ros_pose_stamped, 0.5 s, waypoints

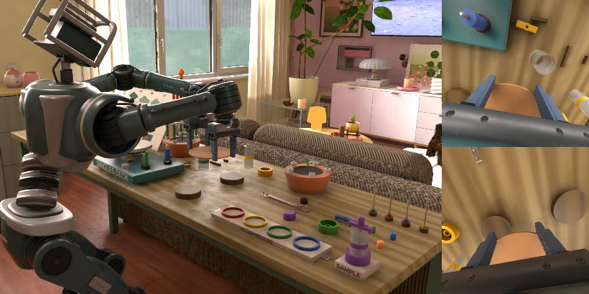R 491 -199 116, -1 -2 -100, -100 9 1, 70. L 511 -39 118, 1 1 -100, 100 -8 1, 71. Base. Camera -563 -1299 562, 66 70 -26, 73 -69 0
right_pose: {position: {x: 0.4911, y: -0.1990, z: 0.1161}, orientation: {x: 0.674, y: -0.739, z: 0.002, w: 0.011}}
right_gripper: {position: 0.0702}
left_pose: {position: {x: 0.5113, y: -0.0392, z: 0.1179}, orientation: {x: -0.735, y: -0.678, z: -0.007, w: 0.001}}
left_gripper: {position: 0.0708}
base: {forward: 0.0000, left: 0.0000, turn_left: 0.000}

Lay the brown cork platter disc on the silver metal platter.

right_pose: {position: {x: 0.4932, y: -0.1952, z: 0.1170}, orientation: {x: 0.671, y: -0.741, z: 0.000, w: 0.002}}
right_gripper: {position: 0.0696}
left_pose: {position: {x: 0.5077, y: -0.0448, z: 0.1175}, orientation: {x: -0.741, y: -0.671, z: 0.000, w: -0.001}}
left_gripper: {position: 0.0702}
base: {forward: -0.0360, left: 0.0183, turn_left: 0.000}
